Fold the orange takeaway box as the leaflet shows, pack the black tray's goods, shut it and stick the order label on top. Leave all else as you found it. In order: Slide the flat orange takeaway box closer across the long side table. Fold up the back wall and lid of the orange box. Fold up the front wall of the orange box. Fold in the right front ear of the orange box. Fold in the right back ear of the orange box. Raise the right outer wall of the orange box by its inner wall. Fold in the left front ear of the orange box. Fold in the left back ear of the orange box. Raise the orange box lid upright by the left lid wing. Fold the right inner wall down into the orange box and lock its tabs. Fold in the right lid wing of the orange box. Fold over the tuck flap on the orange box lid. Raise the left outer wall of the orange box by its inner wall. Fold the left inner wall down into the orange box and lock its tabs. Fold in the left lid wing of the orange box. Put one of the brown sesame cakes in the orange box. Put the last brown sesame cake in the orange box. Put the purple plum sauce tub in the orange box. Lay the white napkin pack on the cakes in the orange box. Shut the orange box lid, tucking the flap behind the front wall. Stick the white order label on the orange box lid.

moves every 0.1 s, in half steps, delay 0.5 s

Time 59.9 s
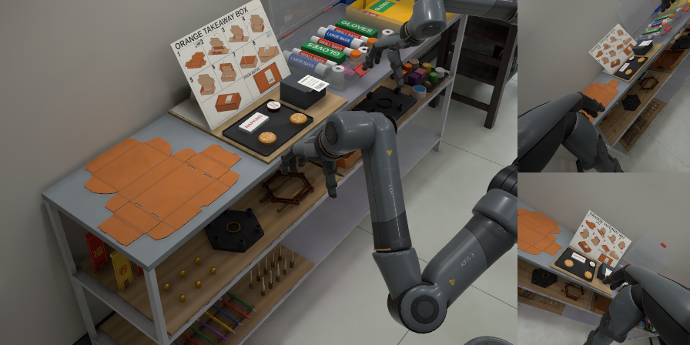C540 R579715606500600500439500580096t517487622i529606623m506607625r482607621e681678608 L528719506500600500561499421096t517513622i529394623m506393625r482393621e573736434

L502498498 B500500581
B500500582
B500500583
B500500583
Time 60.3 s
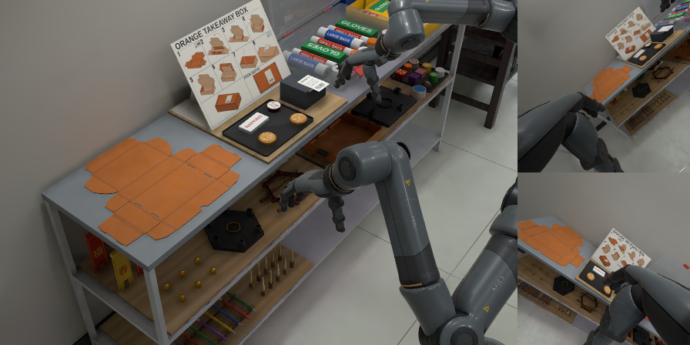C540 R559715586500600500426500567096t517487622i529606623m506607625r482607621e659678606 L528719478500600500574499433096t517513622i529394623m506393625r482393621e586736415

B500500581
B500500579
B500500576
B500500572
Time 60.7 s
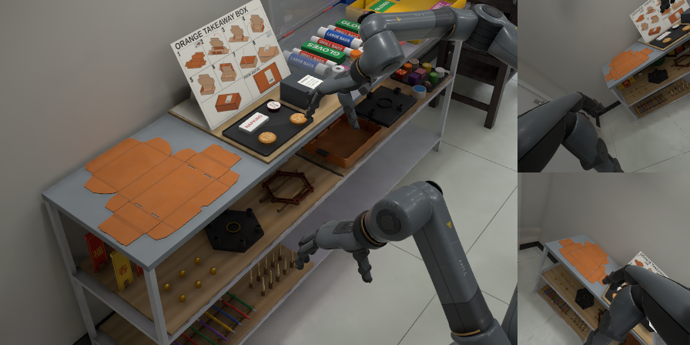C540 R540715554500600500412500547096t517487622i529606623m506607625r482607621e633678598 L536719442501600500588499453096t517513622i529394623m506393625r482393621e607736395

B500500567
B500500561
R501500503 L499500502 B500500554
B500500547
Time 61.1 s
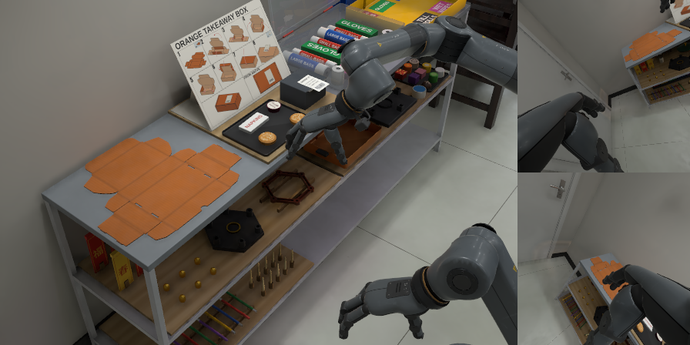C540 R530715519500600500403500525096t517487622i529606623m506607625r482607621e608678584 L553719409501600500597499476096t517513622i529394623m506393625r482393621e633736381

B500500540
B500500532
R499498504 B500500523
L498500503 B500500514
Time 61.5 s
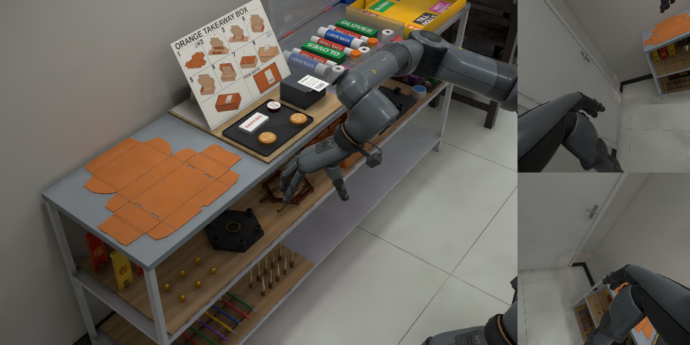C540 R528715488500600500400500504096t517487622i529606623m506607625r482607621e591678567 L573719384500600500600500496096t517513622i529394623m506393625r482393621e657736374

R499500504
B505500500
B513500499
B522500499
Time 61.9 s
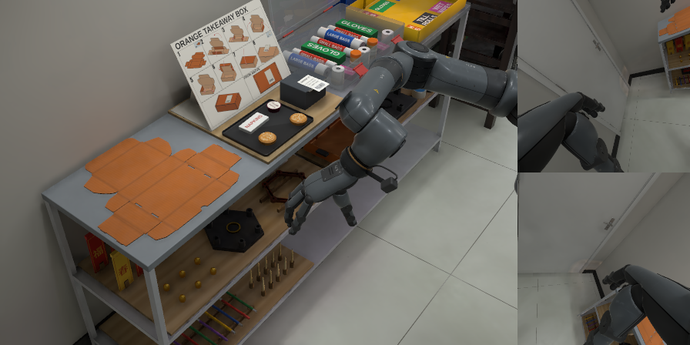C540 R530715469500600500400500491096t517487622i529606623m506607625r482607621e583678556 L588719372500600500600500509096t517513622i529394623m506393625r482393621e672736372

B530500500
L493502499 B539500500
B546500500
B552500500
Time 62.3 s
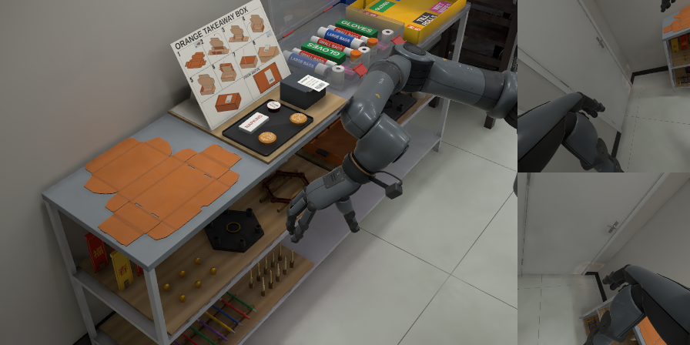C540 R530715465500600500401500489096t517487622i529606623m506607625r482607621e580678554 L590719370500600500599500512096t517513622i529394623m506393625r482393621e674736372

B558500500
B562500500
B566500500
B568500500
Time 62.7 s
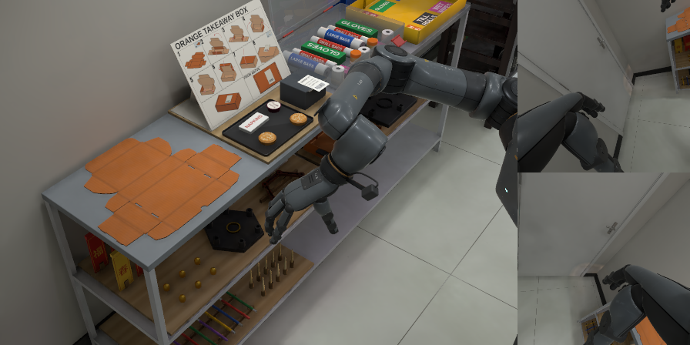C540 R517715464500600500401500489096t517487622i529606623m506607625r482607621e568678553 L578719369500600500599500511096t517513622i529394623m506393625r482393621e662736370

B570500500
B569500501
B568500501
B566500500
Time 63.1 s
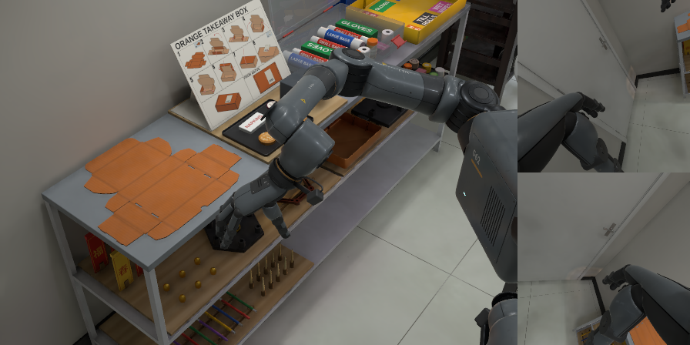C540 R493715462500600500401500489096t517487622i529606623m506607625r482607621e543678550 L553719366500600500599500511096t517513622i529394623m506393625r482393621e637736367

B562500500
B557500500
B552500500
B546500500
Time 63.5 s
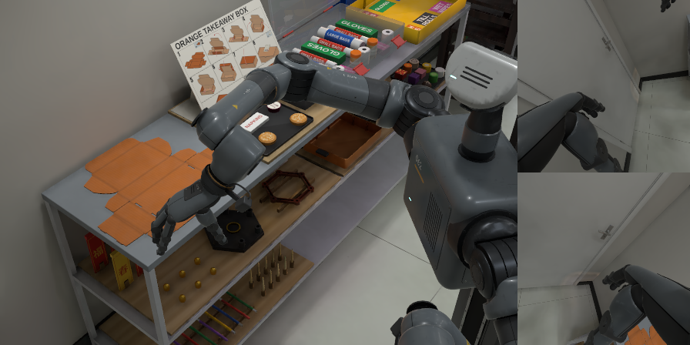C540 R462715458500600500401500489096t517487622i529606623m506607625r482607621e513678547 L522719363501600500599499511096t517513622i529394623m506393625r482393621e607736364

B538500500
B530500500
B521500500
B513500500
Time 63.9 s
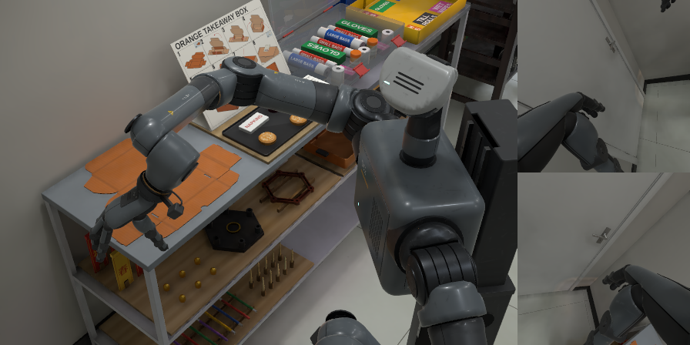C540 R434715455500600500401500489096t517487622i529606623m506607625r482607621e486678544 L495719360501600500599499511096t517513622i529394623m506393625r482393621e580736361

B504500499
B500500493
B499500482
B500500468
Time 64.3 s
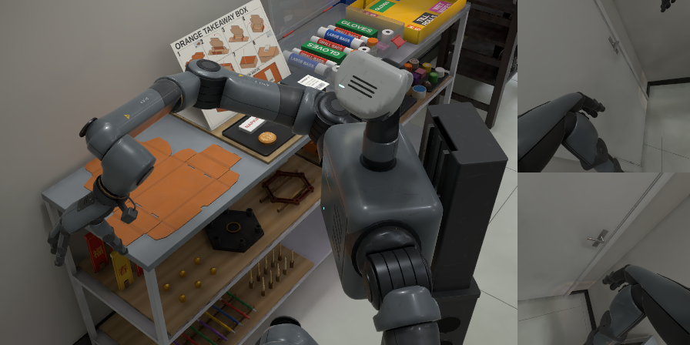C540 R417715453500600500401500489096t517487622i529606623m506607625r482607621e469678542 L477719358501600500599499511096t517513622i529394623m506393625r482393621e563736359

R496502505 L495500503 B500500456
R495502506 L494500505 B500500447
B500500440
B500500433
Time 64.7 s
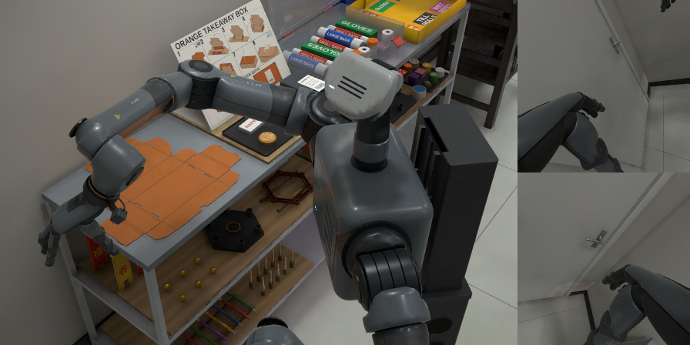C540 R414715454500600500401500489096t517487622i529606623m506607625r482607621e466678542 L474719358501600500599499511096t517513622i529394623m506393625r482393621e559736359

R503498502 L502498501 B500500428
B500500424
B500500422
R499500502 B500500420
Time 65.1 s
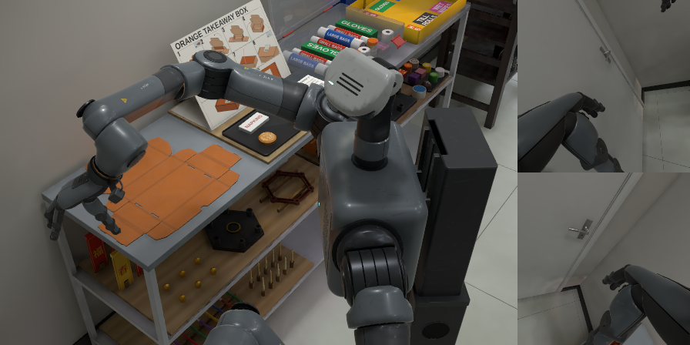C540 R412715472500600500400500501096t517487622i529606623m506607625r482607621e474678553 L460719370501600500600499499096t517513622i529394623m506393625r482393621e544736360

B500500422
L502500500 B500500425
B500500431
B500500438
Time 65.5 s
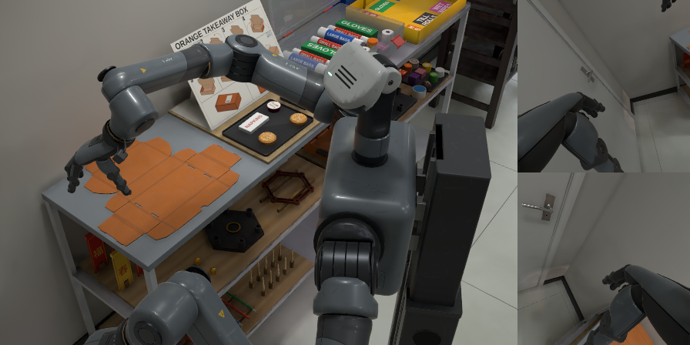C540 R414715504500600500403500522096t517487622i529606623m506607625r482607621e491678571 L439719394501600500598499478096t517513622i529394623m506393625r482393621e519736367

B500500447
B500500456
R500498496 L502500496 B500500466
B500500477
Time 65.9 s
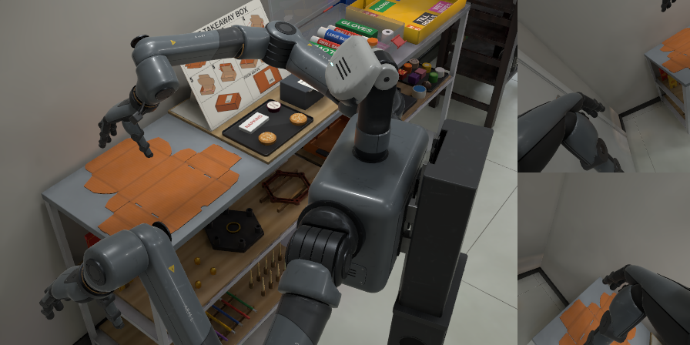C540 R424715539500600500410500545096t517487622i529606623m506607625r482607621e515678585 L422719426501600500590499456096t517513622i529394623m506393625r482393621e494736380

B500500489
R498500496 L500500496
hold
hold
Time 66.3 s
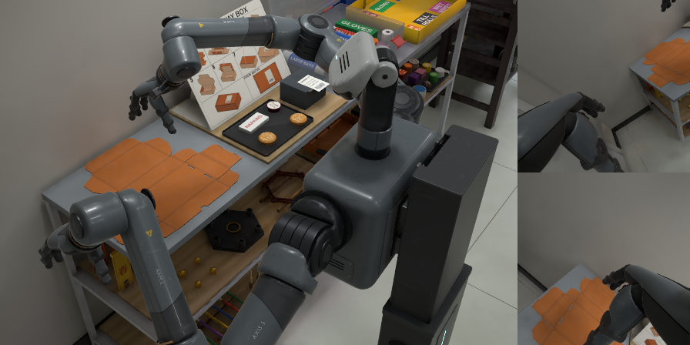C540 R435715561500600500419500559096t517487622i529606623m506607625r482607621e533678592 L415719450501600500581499441096t517513622i529394623m506393625r482393621e478736394

hold
hold
E497500
E480499
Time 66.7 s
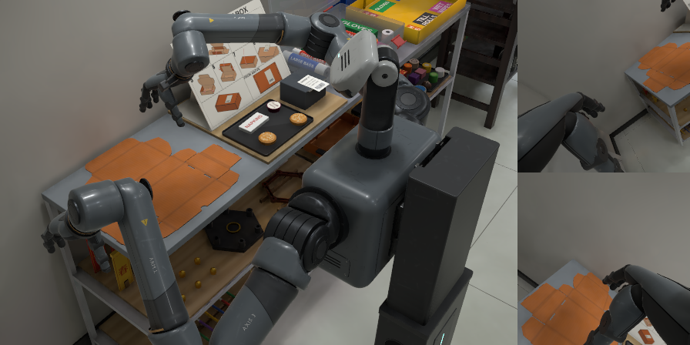C540 R439715567500600500422500563096t517487622i529606623m506607625r482607621e538678593 L414719457500600500578499438096t517513622i529394623m506393625r482393621e475736397

E450497
E415496
E388494
E373494
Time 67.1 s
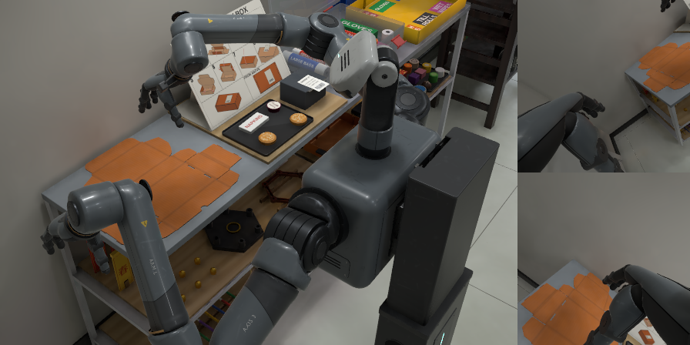C540 R439715566500600500422500562096t517487622i529606623m506607625r482607621e537678593 L414719456500600500578499438096t517513622i529394623m506393625r482393621e475736397

E376494
E395495
E429496
hold
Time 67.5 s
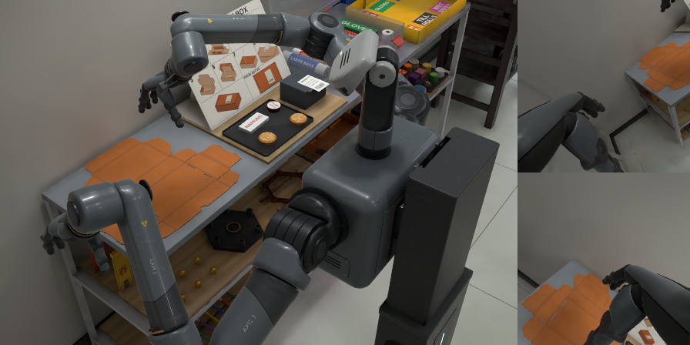C540 R439715566500600500422500562096t517487622i529606623m506607625r482607621e537678593 L414719456500600500578499438096t517513622i529394623m506393625r482393621e475736397

hold
hold
hold
hold
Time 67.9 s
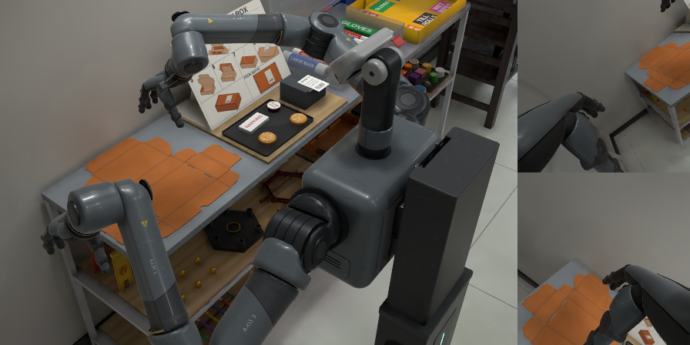C540 R439715566500600500422500562096t517487622i529606623m506607625r482607621e537678593 L414719456500600500578499438096t517513622i529394623m506393625r482393621e475736397

hold
hold
Rt507504502i500503499m500501500
Rt537526501i501512494m500509498r500504499
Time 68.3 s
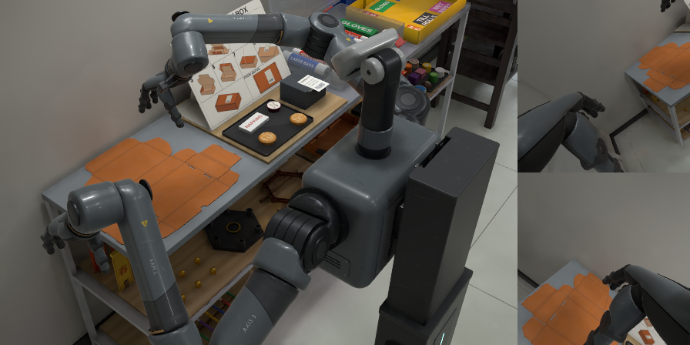C540 R439715566500600500422500562096t517487622i529606623m506607625r482607621e537678593 L414719456500600500578499438096t517513622i529394623m506393625r482393621e475736397

Rt558557488i503527483m500525493r499513495
Rt552582468i504532476m500533487r497528485
Rt513589453i503524481m500530484r497530480
Rt484566462m500521484
Rt477535480i501506494m500512489r499511489
Rt487511494i500502497
Rt493504498i501505494m500503497r500503497 Lt503502500i500497499m500496500r500497499
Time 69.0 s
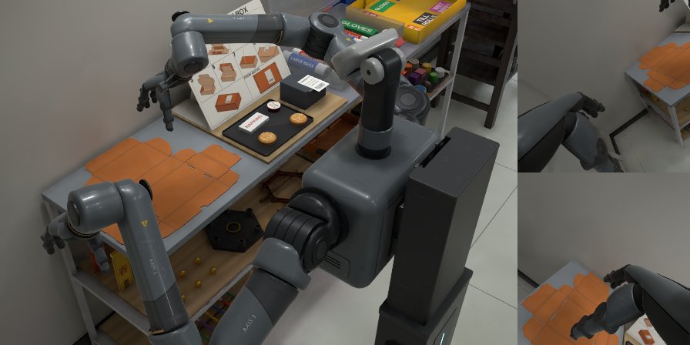C540 R439715566500600500422500562090t552510623i530616619m506617623r482612620e537678593 L414719456500600500578499438096t517513622i529394623m506393625r482393621e475736397

Lt519513494i501491496m500484495r498483492
Lt519516492i501493496m500482494r498483492
Lt519513492i501493496m500482493r498483491
Lt519506493i501493496m500483491r498484489
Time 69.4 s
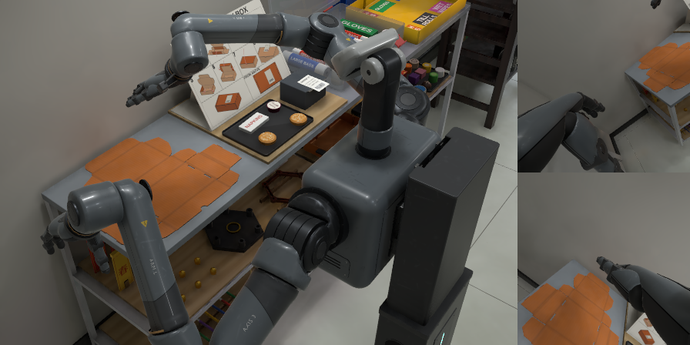C540 R439715566500600500422500562028t565599576i533638602m506650604r478641600e537678593 L414719456500600500578499438096t517513622i529394623m506393625r482393621e475736397

Lt519502494m500484491r498485488
Lt519500494i501492496m500488492r499487489
Lt519499493i501493496m500492495r499492492
Lt519498492i501493496m500494496r499495495
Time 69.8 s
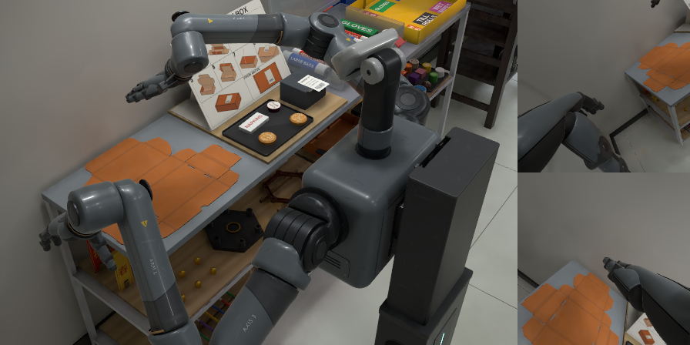C540 R439715566500600500422500562028t559603574i533643597m506653601r478644597e537678593 L414719456500600500578499438096t532523618i530388621m506380621r481380615e475736397

Lt518497491i501493495m500495497r500497497
Lt517497490i501493495m500495497
Lt517496489i501493495m500496497
Lt516495489i501493495m500496497
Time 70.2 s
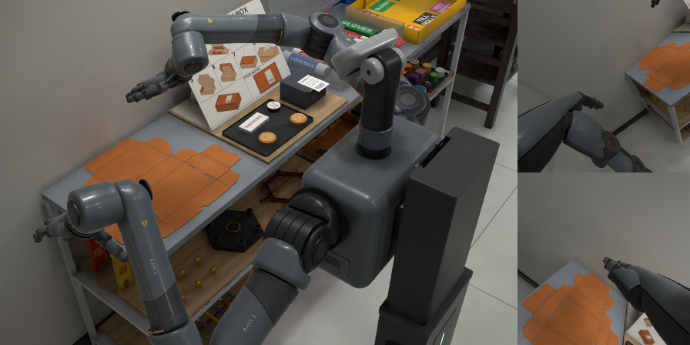C540 R439715566500600500422500562028t558603574i533643597m506653601r478644597e537678593 L414719456500600500578499438096t554529610i530385619m506360611r479361602e475736397

Lt515495488i501493495m500496496
Lt514495487i501493495
R497496500496502502500 Lt514494486i501493495m500498498
R490492500490506507500 Lt513494485i501494494
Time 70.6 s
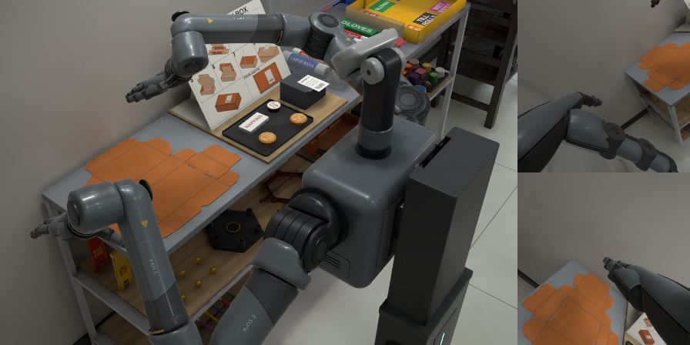C540 R439715566500600500422500562028t558603574i533643597m506653601r478644597e537678593 L414719456500600500578499438096t577526599i531379616m506353606r478356597e475736397

R486486499484510511500e502500501 Lt511494485i501494495
R480480500478514516500e503498502 Lt510495483i501494494
R473474499470518520500e508494503 Lt509494482i501494494
R467468497462522524500e505498504 Lt508492483i501494494
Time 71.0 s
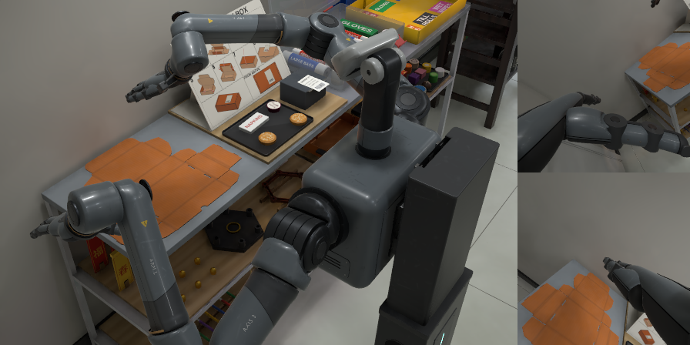C540 R439715566500600500422500562028t558603574i533643597m506653601r478644597e537678593 L414719456500600500578499438096t597520584i531373612m506348602r478356597e475736397

R461460498457524527500e506502505 Lt507492483i501494494
R458458493447526530500e505508506 Lt506491483i501494494
R454458485439526531500e502516507 Lt504492484i501495494
R449462474430526532500e500526507 Li501495494
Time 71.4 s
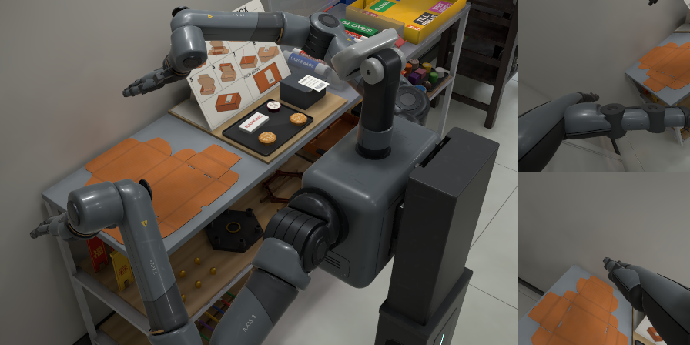C540 R435712566492599489427502568028t558603574i533643597m506653601r478644597e538678593 L414719456500600500578499438096t612512566i532366607m506347601r478356597e475736397

R450468460420524532500e497538508
R456476446413520529500e492550507
R462484438408516525500e491564506
R470488434400514522500e496574505
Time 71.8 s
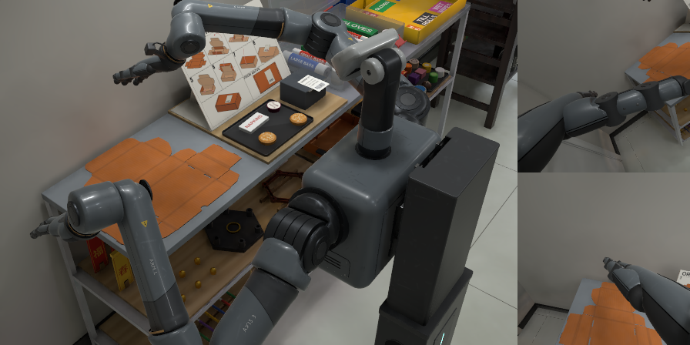C540 R426703564469587461438513578028t558603574i533643597m506653601r478644597e539679594 L414719456500600500578499438096t622499545i533361601m506347601r478356597e475736397

R482490438393514519500e496584502 Le496506502
R490486450385514516500e501594498
R497482470378514512500e503596492
R506488499371516507500e508604486
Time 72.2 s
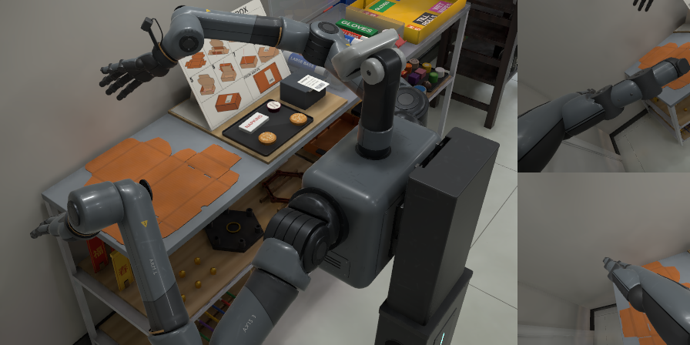C540 R415695554444543429446545571028t558603574i533643597m506653601r478644597e538686595 L414719456500600500578499438096t624496534i533356595m506347601r478356597e475736397

R511496528365518505500
R516508558359520503500
R524530584358522502500e525606467
R532556603355526503500e532602461
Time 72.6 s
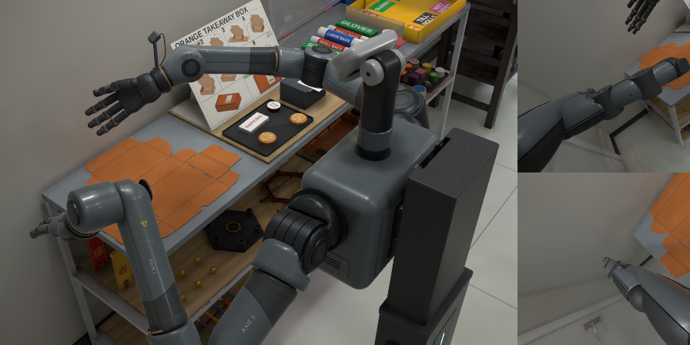C540 R409689541434474429443578525028t558603574i533643597m506653601r478644597e537704595 L414719456500600500578500438096t624496534i534356595m506347601r478356597e474737398

R542584613354530504500e536600452
R553614618354536504500e540598445
R567642614356542504500e544588443
R580666603359548503500e546576442
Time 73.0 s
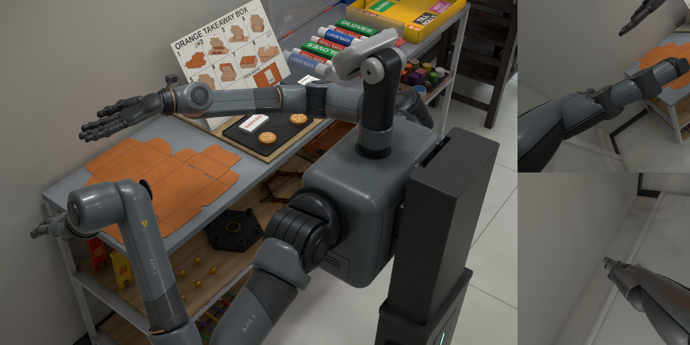C540 R411686549430429493438565455028t558603574i533643597m506653601r478644597e539726591 L414719456500600500578499438096t624496534i534356595m506347601r478356597e475736398

R591686592363556501500e546564447
R596692576372560493500e542546462
R586674558391552485500e534524485
R567634544416538481500e523502510
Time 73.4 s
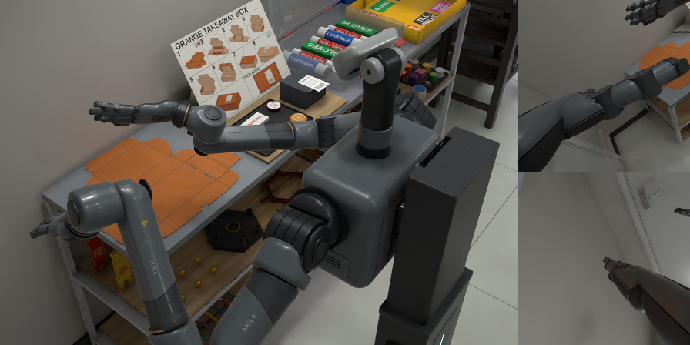C540 R420705577439468573424495435028t558603574i533643597m506653601r478644597e547747582 L414719456500600500578499438096t624496534i534356595m506347601r478356597e475736398

R548594536437526480500e511486528
R536564532450516480500e503476540
R527542531459510479500e500470543
R524526528463508482500e499466544
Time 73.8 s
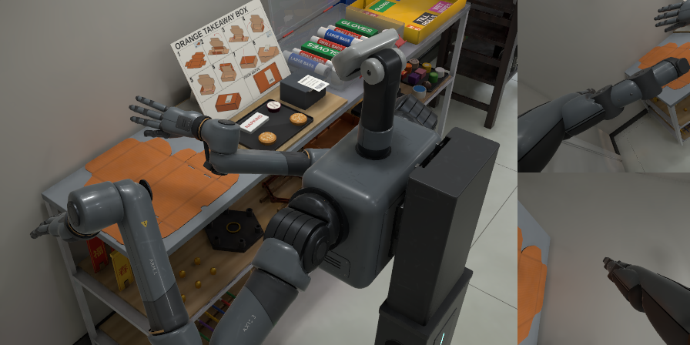C540 R439747598473555579410457499028t558603574i533643597m506653601r478644597e557761572 L414719456500600500578499438096t624496534i534356595m506347601r478356597e475737398

R522514527468506486500e501464541
R522506524470504487500e502466537
R521500519471504488500e501466536
R519496515476504489500e501468531
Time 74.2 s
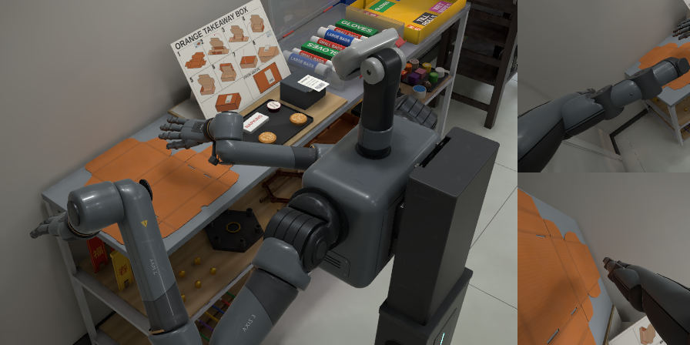C540 R452772605498590544409481536028t558603574i533643597m506653601r478644597e561759577 L414719456500600500578500438096t624496534i534356595m506347601r478356597e475737398

R518492513477504490500e502470527
R516490509479502491500e502472524
R515490507480502493500e503476520
R514490505484502495500e505480516
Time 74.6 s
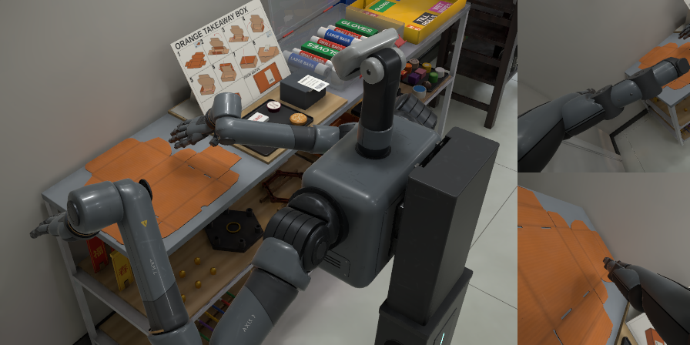C540 R457776610512597520409502542028t558603574i533643597m506653601r478644597e561751585 L414719456500600500578500438096t624496534i534356595m506347601r478356597e475736398

R512488504487502498500e505482514
R510490503490502497500e502486511
R506492502492500497500e500490507
R503496500494500498500e499494504
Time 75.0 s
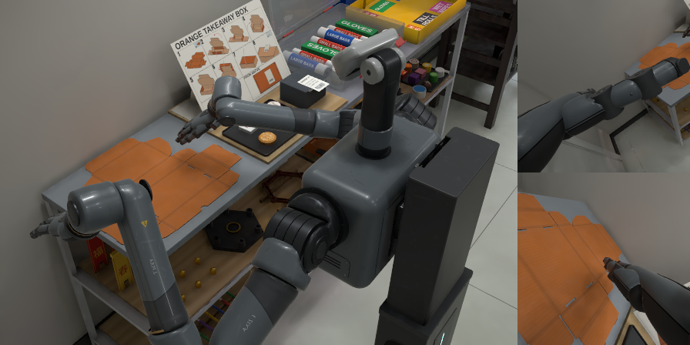C540 R462775612519598502411517543028t558603574i533643597m506653601r478644597e561745592 L414719456500600500578499438096t624496534i534356595m506347601r478356597e475737398

hold
R502500501
hold
hold
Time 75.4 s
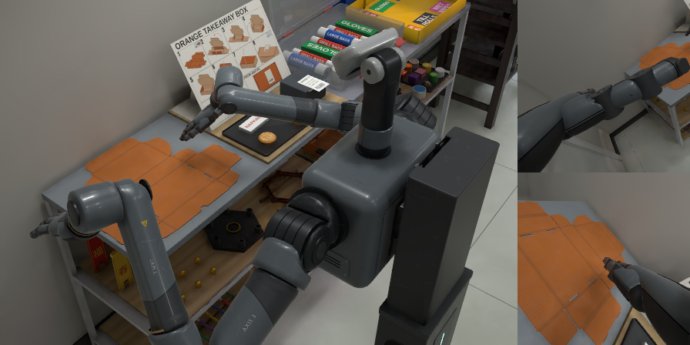C540 R464773612522597491412524542028t558603574i533643597m506653601r478644597e562741595 L414719456500600500578500438096t624496534i534356595m506347601r478356597e475736398

hold
R500526500 L501528551497504498500e499470482
R500554500 L502556602494508495500e485452483
R500568500 L502568622493510492500
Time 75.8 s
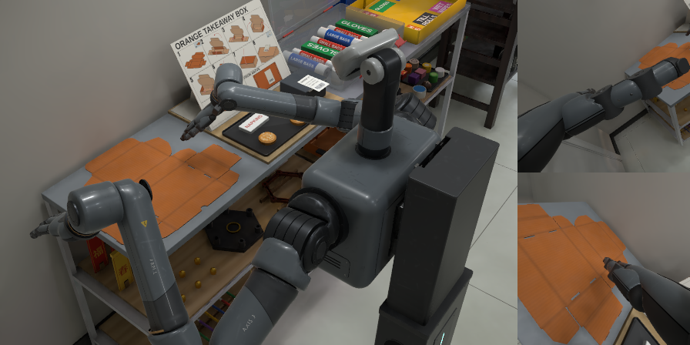C540 R465772612523597489413526541028t558603574i533643597m506653601r478644597e562740595 L414719456500600500578499438096t624496534i534356595m506347601r478356597e475737398

R499564502 L501568627495510494500e452470526
R500540500 L501568624495508494500e443480545
L502566622496510495500e441488558
R501500498 L502566622495510496500e441498571
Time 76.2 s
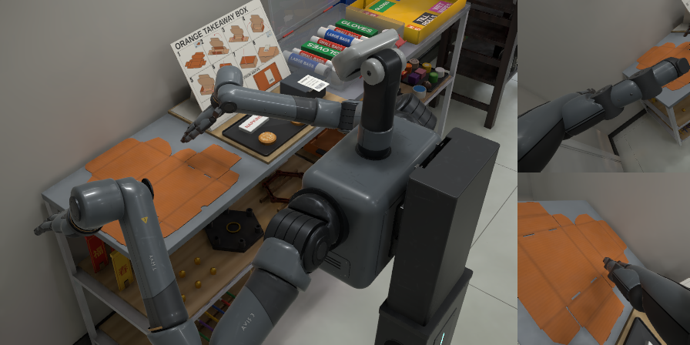C540 R465776612524597489413526541028t558603574i533643597m506653601r478644597e562741595 L414723463502600498577497436096t624496534i534356595m506347601r478356597e475734396

L504566624495510496500
L503566625496510495500
L503568628496510495500
L503568625496510495500
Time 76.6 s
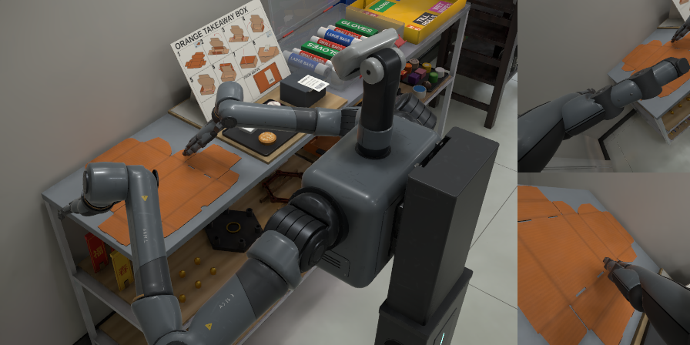C540 R465786612524597489413526541028t558603574i533643597m506653601r478644597e563744593 L414738490507599492572489432096t624496534i534356595m506347601r478356597e464726401

L504566624496510495500
L504566624495510496500
L503566618495510496500
L503570588497508498500
